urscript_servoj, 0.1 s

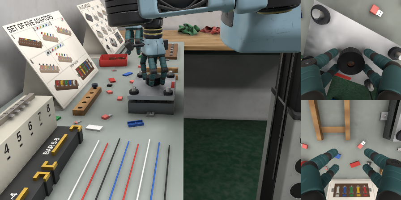R joints 84 76 -88 117 87 -87 -49, 413 -320 128, -1 0 -100, 1 100 0, 50, tips 19 -33 131, 19 33 131, -19 33 131, -19 -33 131. L joints 84 -1 -98 98 82 -83 -146, 323 -99 82, 0 0 -100, 42 -91 0, 49, tips 19 33 131, 19 -32 131, -19 -32 131, -19 32 131. Torso joints 739. Base. Camera 239 819 392, 10 -92 -39, -100 -10 -2
servoj([1.4602, 1.3284, -1.5370, 2.0369, 1.5172, -1.5184, -0.8527]) # right
rq_move(141) # right
set_thumb([0.019, -0.033, 0.131]) # right
set_index([0.019, 0.033, 0.131]) # right
set_middle([-0.019, 0.033, 0.131]) # right
set_ring([-0.019, -0.033, 0.131]) # right
servoj([1.4599, -0.0144, -1.7069, 1.7066, 1.4377, -1.4564, -2.5422]) # left
rq_move(144) # left
set_thumb([0.019, 0.033, 0.131]) # left
set_index([0.019, -0.032, 0.131]) # left
set_middle([-0.019, -0.032, 0.131]) # left
set_ring([-0.019, 0.032, 0.131]) # left
set_torso([0.739])
set_base([0.000, 0.000, 0.0000])

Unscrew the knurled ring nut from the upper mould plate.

rq_move(140) # right
set_index([0.019, 0.034, 0.131]) # right
set_ring([-0.019, -0.034, 0.131]) # right
servoj([1.4668, -0.0151, -1.7140, 1.7054, 1.4436, -1.4485, -2.8887]) # left
rq_move(143) # left
set_thumb([0.019, 0.032, 0.130]) # left
set_base([0.000, 0.000, -0.0002])
